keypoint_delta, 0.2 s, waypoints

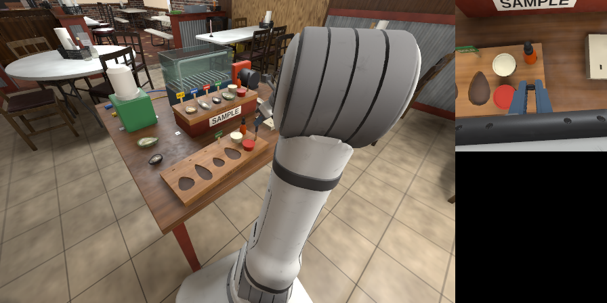R 121 378 583, -35 86 37, 73 1 68, 11. Base. Camera 498, 0 68 74, 100 0 0

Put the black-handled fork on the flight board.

R500510500503500503497500497
